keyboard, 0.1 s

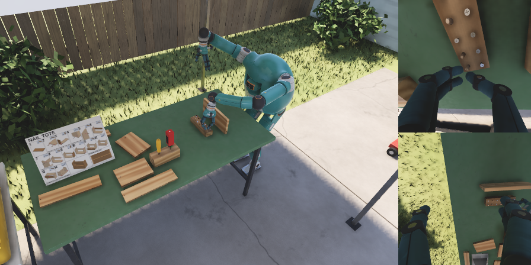R 71 983 1802, 0 100 0, 54 0 -84, 126, tips 0 -75 146, 12 74 147, -12 74 147. L 120 1281 1428, -12 96 -24, 97 16 17, 4, tips 0 10 143, 12 -10 145, -12 -11 144. Base. Camera 1359, 3 68 73, 100 -5 0

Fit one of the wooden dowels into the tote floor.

L> d1 s1 z10
